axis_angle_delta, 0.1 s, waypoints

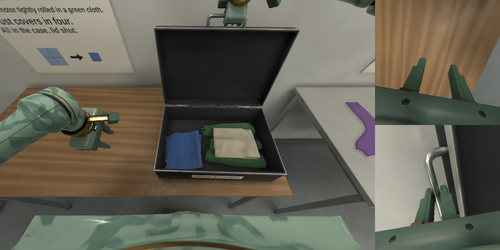R 671 -127 459, 77 -2 -64, -64 3 -77, 12. L 360 271 208, 24 -1 -97, -97 3 -24, 40. Base. Head 0 54. Camera 119 0 626, 58 0 -81, 0 -100 0

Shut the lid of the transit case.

right position: -4.8 0.1 0.3; rotation: -0.63 -0.01 0.78 0.4; gripper: 0.9
left position: 0.0 0.0 0.0; rotation: -0.20 0.94 0.28 0.4
base: 0.0 0.0 0.0
